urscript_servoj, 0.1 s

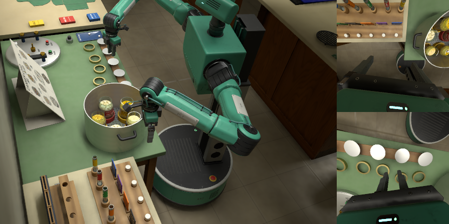R joints 104 62 -110 115 -87 80 22, 513 -315 156, -1 0 -100, -51 86 1, 26. L joints 142 77 -122 113 107 -103 35, 455 444 345, 0 0 -100, -1 -100 0, 110. Torso joints 587. Base. Camera 698 1337 1392, -24 -66 -71, -97 22 12
servoj([1.8100, 1.0741, -1.9234, 2.0150, -1.5243, 1.3930, 0.3841]) # right
rq_move(194) # right
servoj([2.4736, 1.3371, -2.1288, 1.9748, 1.8726, -1.7927, 0.6048]) # left
rq_move(0) # left
set_torso([0.587])
set_base([0.000, 0.000, 0.0000])

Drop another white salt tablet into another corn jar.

servoj([1.7950, 1.1735, -1.9442, 1.9504, -1.5518, 1.3865, 0.2786]) # right
servoj([2.4727, 1.3366, -2.1294, 1.9751, 1.8717, -1.7920, 0.6052]) # left
set_base([0.000, 0.000, -0.0005])
